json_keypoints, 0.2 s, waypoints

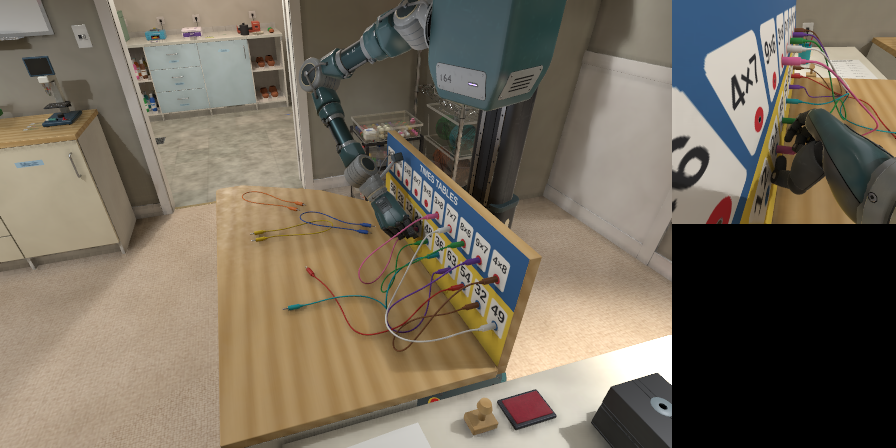R 140 -44 77, -55 27 -79, 44 90 0, 13, tips 18 27 106, 18 67 108, 6 43 74, -10 40 68, -22 39 60. Base. Camera 771 601 689, -43 -72 -55, -85 53 -4
{"arm": {"points": [206.4, -77.0, 171.9, 132.7, -58.8, 77.5, 147.2, -29.5, 77.5], "thumb": [17.7, 27.4, 106.5], "index": [17.5, 66.9, 108.0], "middle": [5.9, 43.2, 74.3], "ring": [-10.4, 39.7, 67.8], "little": [-21.6, 39.1, 59.6]}, "base": [0.0, 0.0, 0.000]}

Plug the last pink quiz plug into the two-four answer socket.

{"arm": {"points": [230.8, -81.7, 188.0, 156.7, -65.1, 93.6, 170.6, -35.4, 93.6], "thumb": [17.9, 26.7, 106.6], "index": [17.6, 66.7, 108.0], "middle": [5.7, 43.7, 75.9], "ring": [-10.6, 40.2, 68.5], "little": [-21.4, 39.2, 59.5]}, "base": [-0.3, 0.1, 0.000]}
